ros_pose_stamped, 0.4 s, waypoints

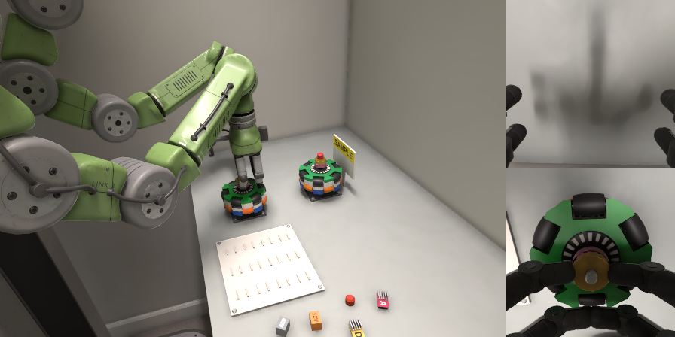R 401 111 84, 0 0 -100, 8 100 0, 21, tips 20 -18 131, 18 20 131, -18 5 129, -18 -5 129. L 397 337 75, 0 0 -100, -100 0 0, 113, tips 18 65 147, 18 -65 147, -18 -65 147, -18 65 146. Base. Camera 293 -544 513, 15 85 -51, 97 -24 -10
right_pose: {position: {x: 0.4010, y: 0.1115, z: 0.0839}, orientation: {x: -0.038, y: -0.999, z: 0.000, w: 0.000}}
right_gripper: {position: 0.0211}
right_thumb: {thumb_x: 0.0201, thumb_y: -0.0175, thumb_z: 0.1307}
right_index: {index_x: 0.0184, index_y: 0.0196, index_z: 0.1305}
right_middle: {middle_x: -0.0184, middle_y: 0.0049, middle_z: 0.1291}
right_ring: {ring_x: -0.0184, ring_y: -0.0051, ring_z: 0.1293}
left_pose: {position: {x: 0.3966, y: 0.3367, z: 0.0749}, orientation: {x: 0.708, y: -0.706, z: 0.001, w: 0.001}}
left_gripper: {position: 0.1134}
left_thumb: {thumb_x: 0.0184, thumb_y: 0.0648, thumb_z: 0.1466}
left_index: {index_x: 0.0184, index_y: -0.0646, index_z: 0.1470}
left_middle: {middle_x: -0.0184, middle_y: -0.0647, middle_z: 0.1469}
left_ring: {ring_x: -0.0184, ring_y: 0.0652, ring_z: 0.1464}
base: {forward: 0.0000, left: 0.0000, turn_left: 0.000}

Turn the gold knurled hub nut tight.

right_pose: {position: {x: 0.3958, y: 0.1007, z: 0.0841}, orientation: {x: -0.375, y: -0.927, z: 0.000, w: -0.001}}
right_gripper: {position: 0.0065}
right_thumb: {thumb_x: 0.0188, thumb_y: 0.0036, thumb_z: 0.1171}
right_index: {index_x: 0.0184, index_y: -0.0111, index_z: 0.1099}
right_middle: {middle_x: -0.0184, middle_y: -0.0200, middle_z: 0.1076}
right_ring: {ring_x: -0.0184, ring_y: 0.0200, ring_z: 0.1078}
left_pose: {position: {x: 0.3963, y: 0.3368, z: 0.0750}, orientation: {x: 0.708, y: -0.706, z: 0.001, w: 0.001}}
left_gripper: {position: 0.1138}
left_thumb: {thumb_x: 0.0183, thumb_y: 0.0647, thumb_z: 0.1466}
left_index: {index_x: 0.0184, index_y: -0.0644, index_z: 0.1469}
left_middle: {middle_x: -0.0184, middle_y: -0.0644, middle_z: 0.1468}
left_ring: {ring_x: -0.0184, ring_y: 0.0659, ring_z: 0.1463}
base: {forward: -0.0001, left: 0.0001, turn_left: 0.000}
